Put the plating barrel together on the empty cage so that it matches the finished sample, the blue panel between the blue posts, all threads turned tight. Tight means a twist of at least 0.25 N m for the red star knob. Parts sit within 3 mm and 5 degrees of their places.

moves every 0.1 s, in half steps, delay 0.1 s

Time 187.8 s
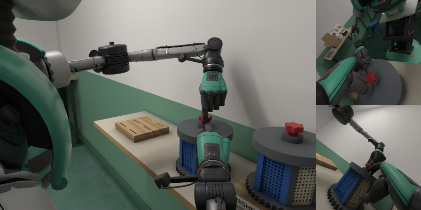C516 R530574392515555582509417554070t515504625i524589626m507589625r490540566l479539559e504566257 L536556416501600499519500598018t519476624i515430625m506455563r490457556l478458551e463515442

Ri499486500m500492500 L502500499501524502500t491481494i504521494
L502500499501530502500
L503500500501530502500
L503500500500520500500
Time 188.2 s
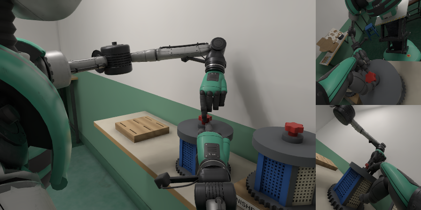C516 R530573392515555582509416554070t515504625i524589626m507589625r490540566l479539559e504566257 L536556416500600500533500594018t519476624i515430625m506455563r490457556l478458551e467515438

Ri499486499 L500500500500492500500t489481494
hold
Rm499492500
hold
